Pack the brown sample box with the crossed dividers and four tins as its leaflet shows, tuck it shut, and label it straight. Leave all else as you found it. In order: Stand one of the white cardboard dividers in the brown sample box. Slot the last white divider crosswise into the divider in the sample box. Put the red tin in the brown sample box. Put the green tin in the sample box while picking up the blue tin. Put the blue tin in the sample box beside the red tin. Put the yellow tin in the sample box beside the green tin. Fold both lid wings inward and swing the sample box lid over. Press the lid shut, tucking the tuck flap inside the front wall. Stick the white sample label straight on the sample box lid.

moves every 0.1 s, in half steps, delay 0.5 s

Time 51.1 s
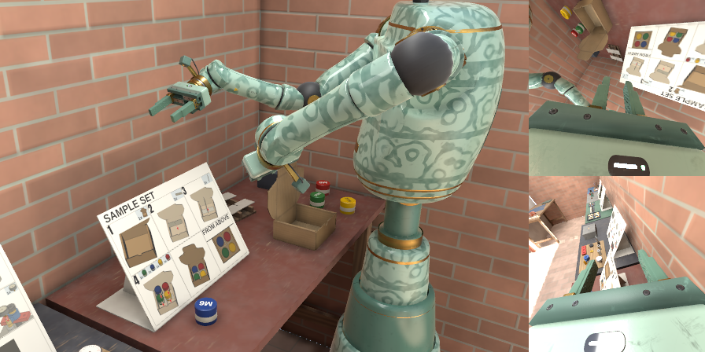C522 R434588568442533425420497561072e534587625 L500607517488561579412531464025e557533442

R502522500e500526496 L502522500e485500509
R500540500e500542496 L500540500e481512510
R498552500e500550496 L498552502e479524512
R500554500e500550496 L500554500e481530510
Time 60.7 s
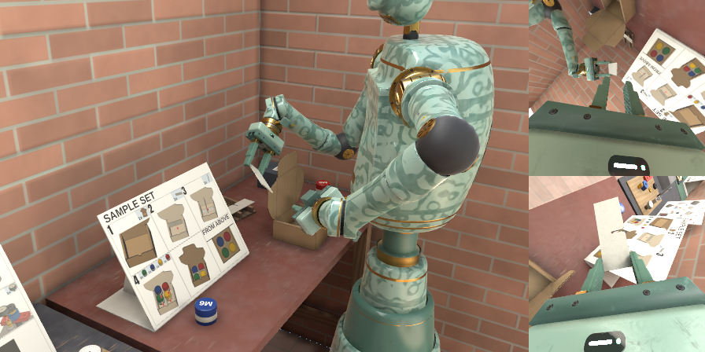C522 R494633587468565431438431463045e567635652 L522631527468528591426553458025e570563437

R532500417504472517500
R524502438503480512500
R516502463501488506500
R508500485500494502500
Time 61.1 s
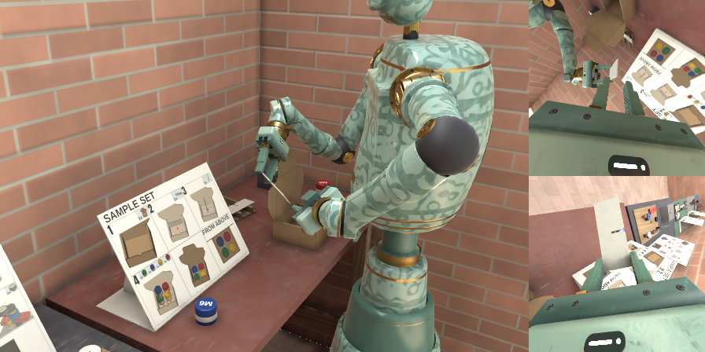C522 R501630566476564427461425447045e563635642 L522631527468528591426553458025e570563437

hold
hold
L497502508
L494504518
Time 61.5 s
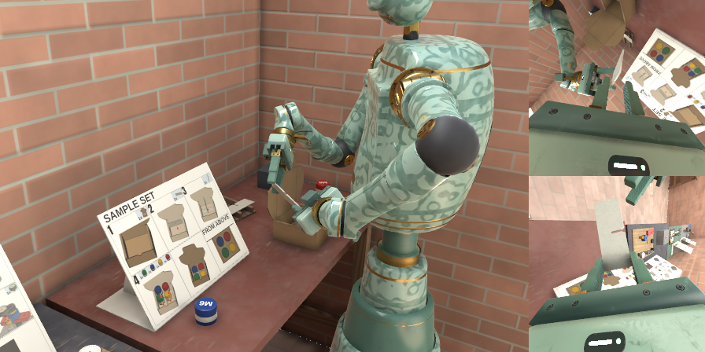C522 R507630550482564426478424439045e561635633 L522631527468528591426553458025e570563437

L491508529500502500500
L486510539
L484512539
L485510535
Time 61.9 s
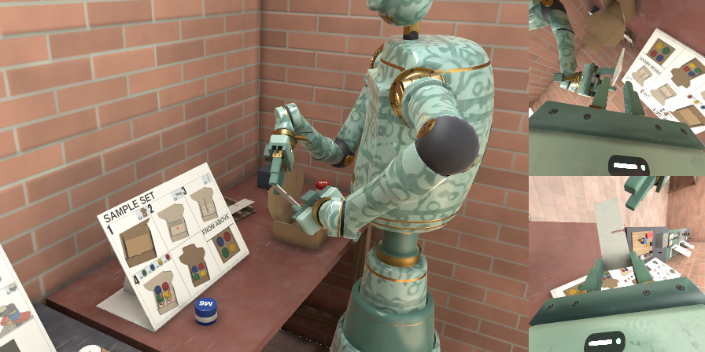C522 R508630549483564425480424439045e561634632 L522631527468528591426553458025e570563437

L490506523500500500500
L495502512
L500500504
hold
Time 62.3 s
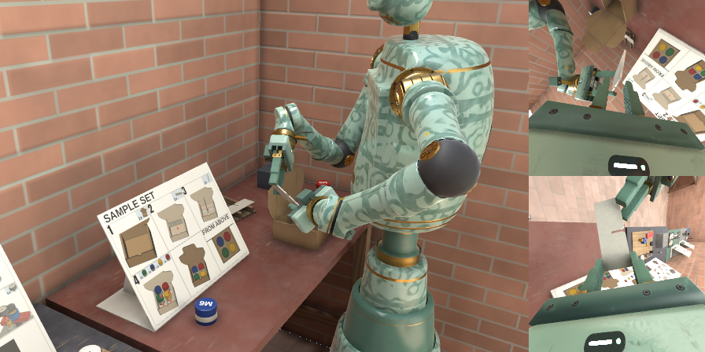C522 R508630549483564425480424439045e561634632 L520633533469528591426553459025e572573438

hold
L500500500500500500474
hold
hold
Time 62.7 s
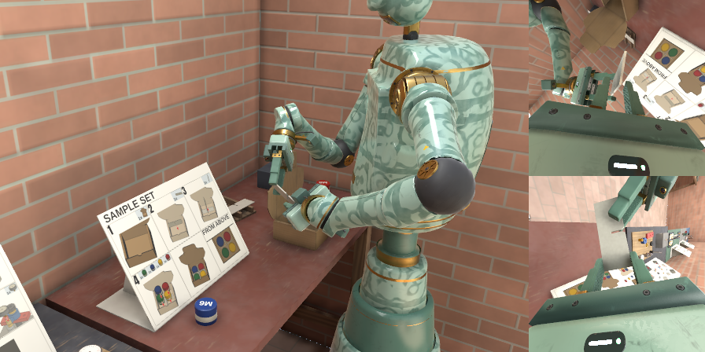C522 R508630549483564425480424439045e561634632 L518634538470528591426553459025e572581439

hold
hold
hold
hold
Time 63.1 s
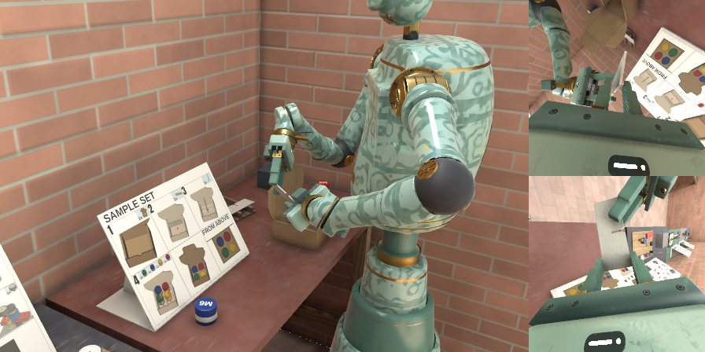C522 R508630549483564425480424439045e561634632 L518634538470528591426553459021e572581439

hold
R502498500500500500519
hold
R500500500
hold
R500498502
R501494506
R504484519
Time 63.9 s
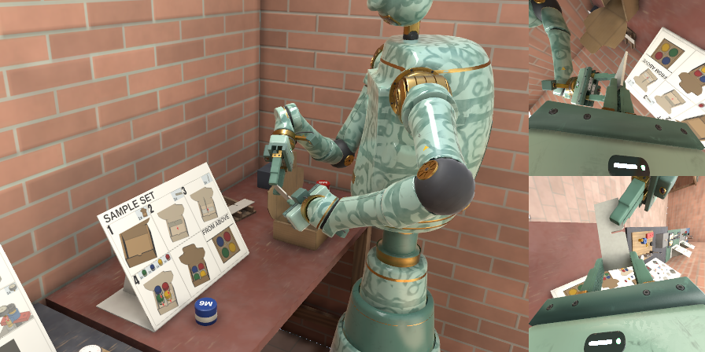C522 R508630549483564425480424439057e561634632 L518634538470528591426553459002e572581439

R508468539
R510462561502496504500e490492545 L504502504500502502500
R506468583505492509500e488490563 L509506509500504504500
R497486596509486513503e493486576 L522514520497510508500
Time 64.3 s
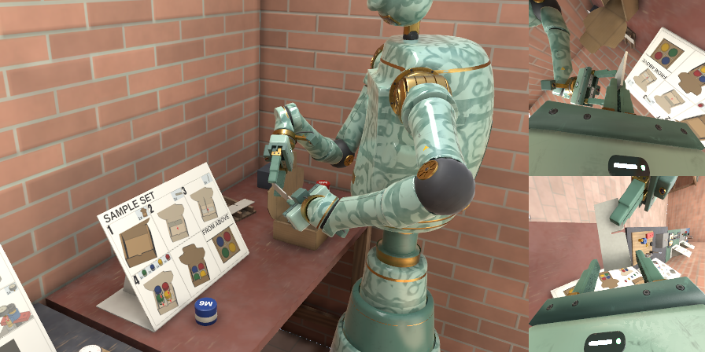C522 R508630549483564425480424439064e561634632 L518634538470528591426553459002e572581439

R486508603514478517500e500486580 L539528536495516514500
R479526606516474522505e510486577 L547538553494524518500
R477538610516472524500e519490572 L550544561492528521500
R477542608516472524500e524490565 L546544567490530523500
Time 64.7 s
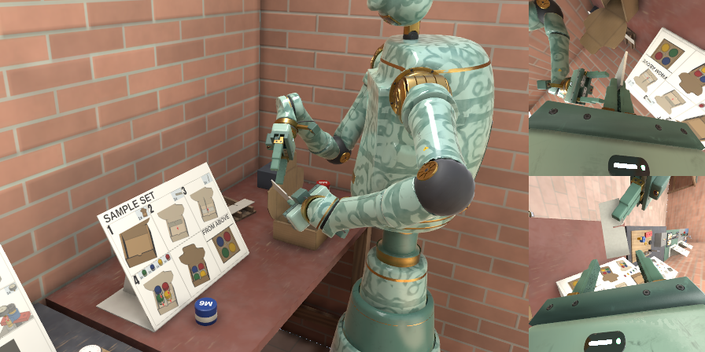C522 R509624559483565426482424438064e559633638 L518635539470528591425552460002e572581439

R475546608518474524500e525490555 L537544572488530523500
R475548606518474524500e528492545 L527542573486532521500
R476550602516476522500e529494537 L517540574486530519500
R476554602516476524500e527496529 L508540577484530521500
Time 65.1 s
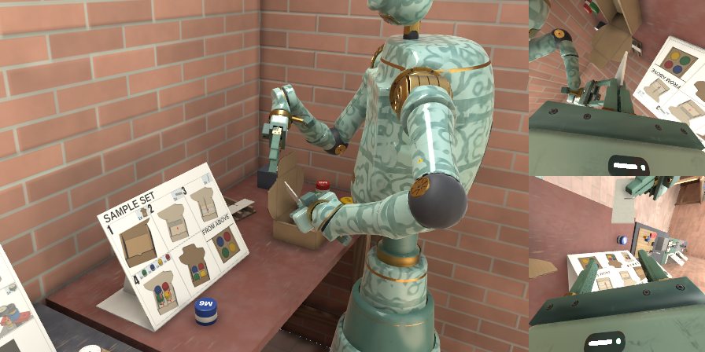C522 R506627580485569429503429430072e560631654 L526641547480528594415543469002e571589441

R478556602518476524500e528500523 L504538579484532521500
R480558603518476524500e527502515 L498534578484532519500
R480562601516478524500 L492532578482532518500
R482564597516478526500 L489530575480532518500
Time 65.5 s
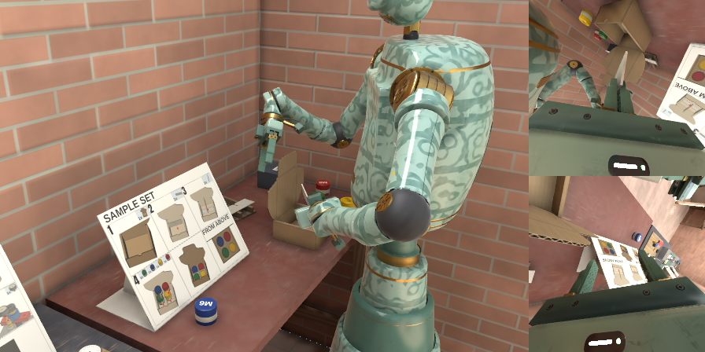C522 R501635600486574434525438425072e565629666 L533649561494533594405528484002e560599449

R485564595516478526500 L487528575480532518500
R487566595518480526500e519508496 L489526575480532516500
R487568593518482526500e515510489 L491524573481532514500
R491570590517482528500e515510489 L497522570481530512500
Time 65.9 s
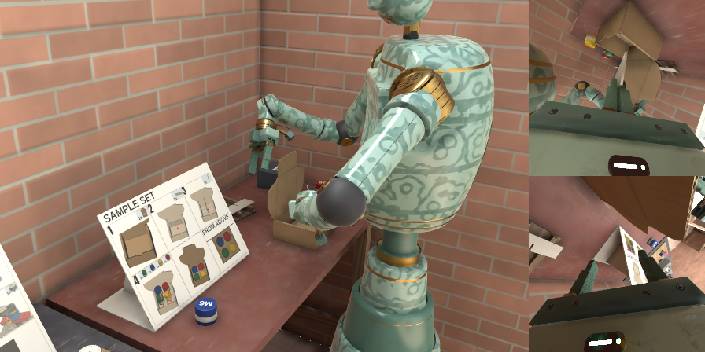C522 R495648624483579441551455426072e571629671 L533658580511544589401512507002e535600465

R493570590517484528500e515508493 L506520565481530512500
R496562578516488526500e513506495 L509516551483526510500
R498550560514490519500e509504495 L511510535487518507500
R498530538511494513500 L508506519494510503500
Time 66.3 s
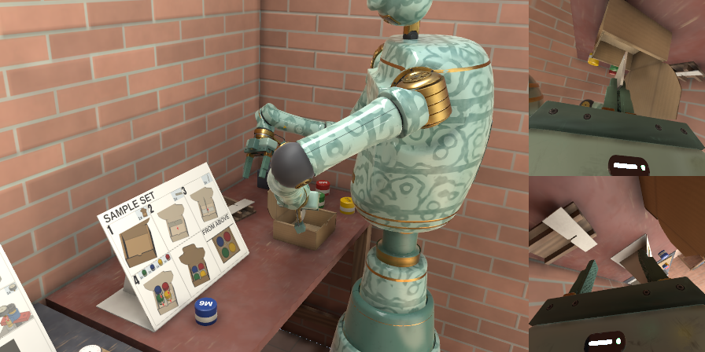C522 R492662644477581446569474432072e575630672 L530664596525558578404502529002e514592490

R498514516
hold
hold
R500498500
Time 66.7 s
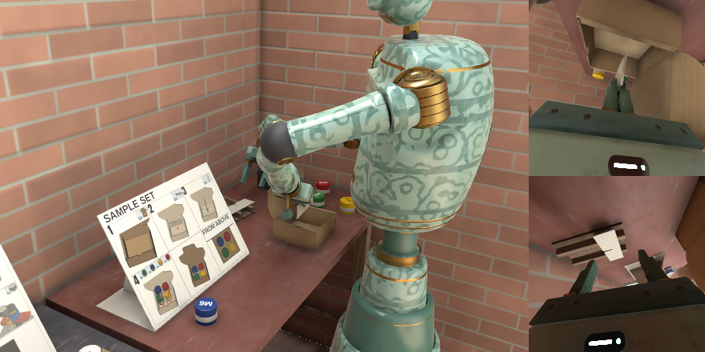C522 R490676662468581451579494439072e578631670 L531668608534569563412500548002e509588513

R500498500500500502500
hold
hold
L502506502
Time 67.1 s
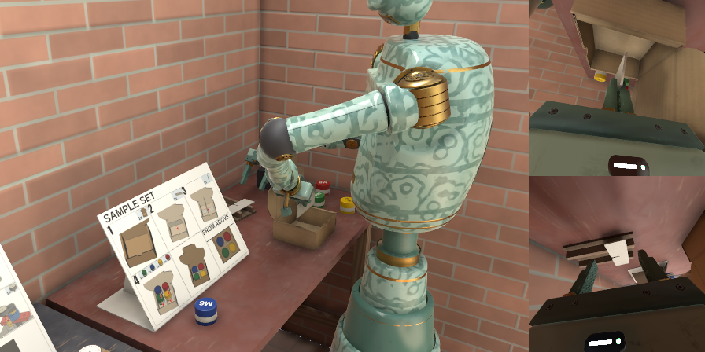C522 R490679665466582453580499440072e578631670 L531669609535571561414500550002e509587518

L502518502
L502534504
L502548502
L500558502
L498564500
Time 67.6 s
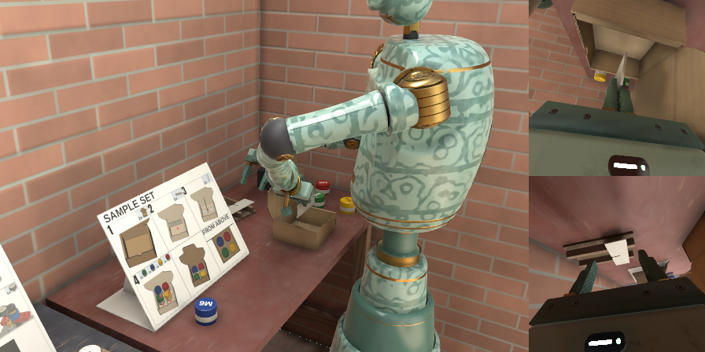C522 R490679665465581453580500440072e578632670 L531669610535571561413500550002e508587518

L500560500
L500550500
L500534500
L500520500
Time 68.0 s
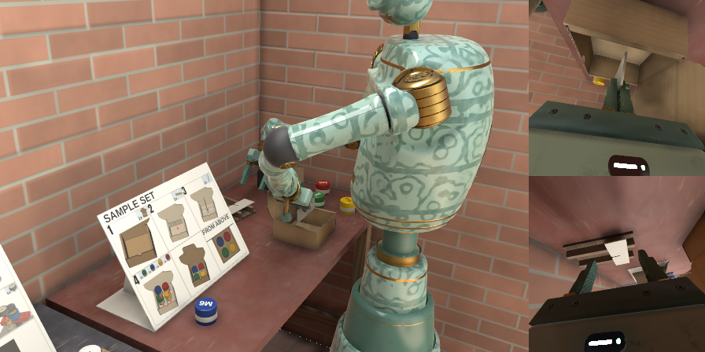C522 R490679665465581453580500440072e578632670 L532675610536570561414500550002e511593519

L500508500
L500504498
hold
R500500500
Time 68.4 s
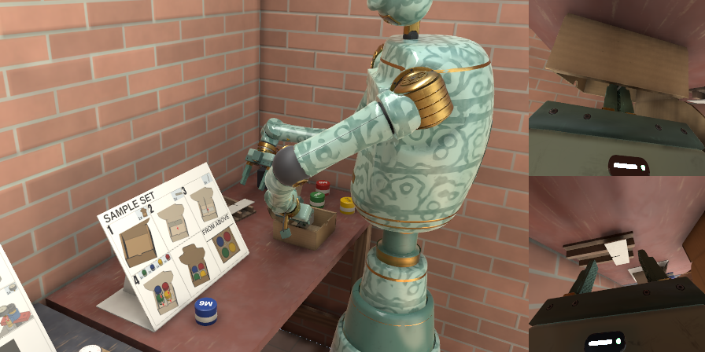C522 R490679665465581453580500440072e578632670 L532688610536570561414500550002e517604520

hold
hold
L500500500
hold
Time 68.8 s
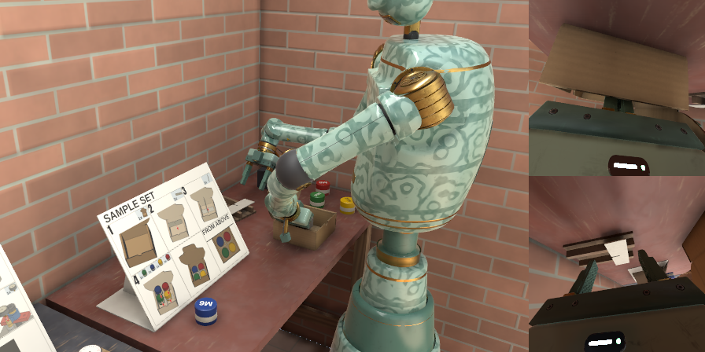C522 R490679665465581453580500440072e578631670 L532690611536571561414500550002e518606521

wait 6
R498506496500500500496 L500500500500500500515
R497516494500500500492 L500500500500500500512
R493528487
R489534485
R488540481 L500498498
R490540481 L500496498
R491534485502500500500 L500486498
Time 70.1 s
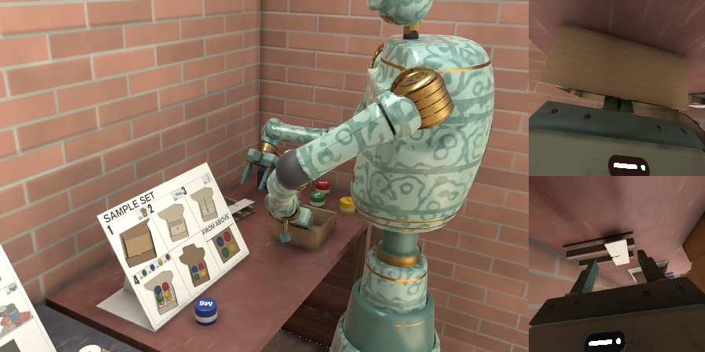C522 R490679665465581453580500440068e578632670 L532690611536571561414500550007e518606521

R493524489502500500493 L502470500
R496512496 L500450496502502500500
R500504498500500500485 L499436488504502500509
L493438465510502503500
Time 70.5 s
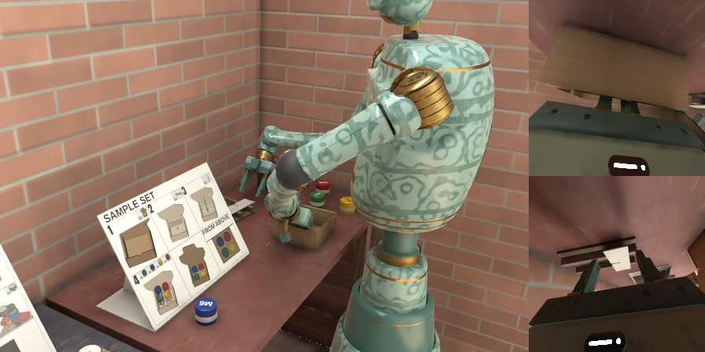C522 R488686662465581453580500440064e575632667 L532690611536571561414500550014e518606521

R500500500500500500495 L486452440516504504510
L478468413521504508500
L474482399527502511500
L473490391528498517500
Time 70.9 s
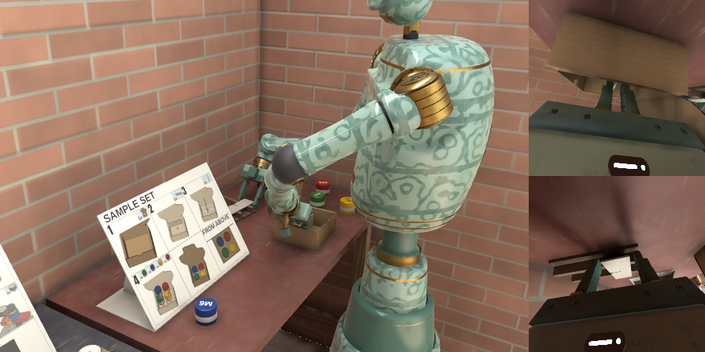C522 R486692660466581453581500441057e573633664 L532684610536570561414500551014e515601519

R502498498 L471492389528496521500
R502492498 L471490389526494525500
R500482500 L471492389521492528500
R501460494 L469492386519490534500
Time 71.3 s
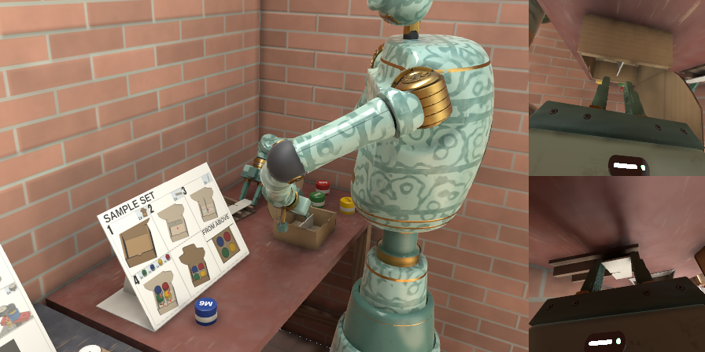C522 R486692660465581453581500441045e573633664 L529674599534565567415491552026e513596503

R504440484498498500500 L469492386515490536500
R508422465494496497500e514502505 L469492384511490535500
R509414445490494495500 L469490386506490537500
R509414427490492495500 L473490391502490536500
